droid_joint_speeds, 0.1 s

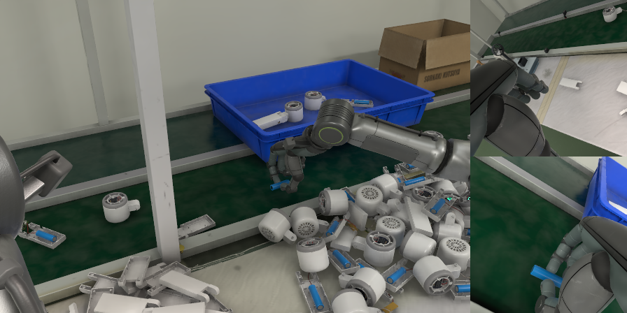R joints 12 31 95 8 -75 52, 633 -507 28, 10 10 -99, 73 -68 1, 2, tips 21 40 128, 22 68 130, 7 52 78, -11 49 70, -25 48 63. L joints 45 19 103 16 -109 16, 728 265 303, 0 0 -100, -100 0 0, 114, tips 18 13 147, 25 -124 148, 5 -125 149, -15 -125 145, -33 -123 122. Torso joints 763. Camera 424 384 630, 30 -82 -49, -94 -33 -2

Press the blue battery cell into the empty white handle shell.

[0.34, -0.43, -0.26, -0.38, -0.04, -0.17, 1.00, 0.000, 0.000, 0.000, 0.000, 0.000, 0.000, 0.000, 0.000, 0.000, -0.009, 0.006, -0.012, 0.000, 0.000, 0.000, 0.00, 0.00, 0.01, 0.00, -0.01, 0.00, 0.00, 0.000, 0.000, 0.000, 0.000, 0.000, 0.000, 0.000, 0.000, 0.000, 0.000, 0.000, 0.000, 0.000, 0.000, 0.000, 0.000]
